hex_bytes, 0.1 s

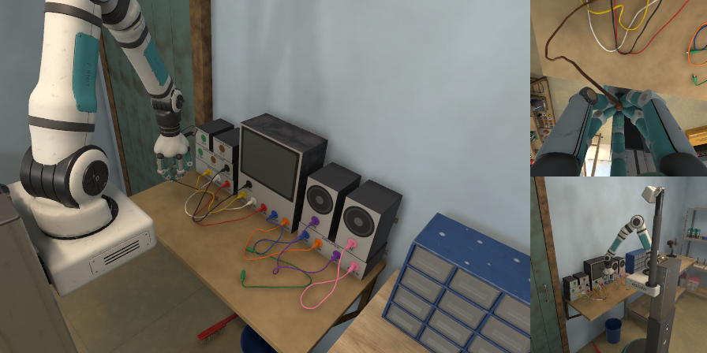R -248 618 919, 0 100 0, 4 0 -100, 11, tips 0 -15 144, 14 -3 144, 8 9 146, -8 11 143, -10 -4 145. Base. Camera 853, 4 55 83, 100 -7 0

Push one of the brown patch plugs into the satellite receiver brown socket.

7C575471080C7FB87CFFF800800800800800800800800800800800800800800800800800800
